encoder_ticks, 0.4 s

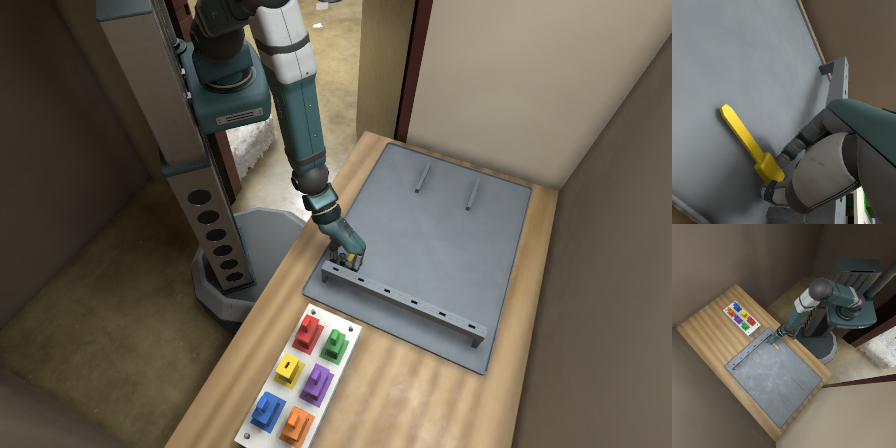R joints 76 46 123 -32 -33, 178 -486 19, -28 -23 -93, 64 -77 0, 8, tips 15 30 125, 15 64 126, 7 43 74. Torso joints 670. Base. Camera 6 -902 828, 21 55 -81, 94 -35 0
2909,2576,3452,1687,1674,8,15,30,125,15,64,126,7,43,74,670,0,0,2048

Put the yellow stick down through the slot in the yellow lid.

2915,2576,3447,1696,1696,0,15,34,124,16,59,125,7,43,72,670,0,0,2048
